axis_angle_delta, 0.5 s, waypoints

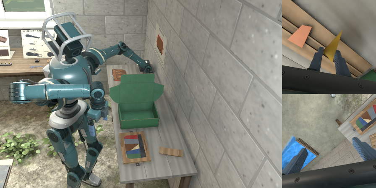R 388 -284 1248, 0 0 -100, 0 100 0, 110. L 289 671 841, -1 0 -100, 85 -52 -1, 28. Base. Camera 845 -1005 2064, -27 76 -59, 92 38 6

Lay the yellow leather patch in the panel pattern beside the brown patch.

right position: 0.0 -0.1 0.0
left position: 6.6 -5.3 18.0; rotation: -0.23 -0.25 -0.94 8.3; gripper: 2.3
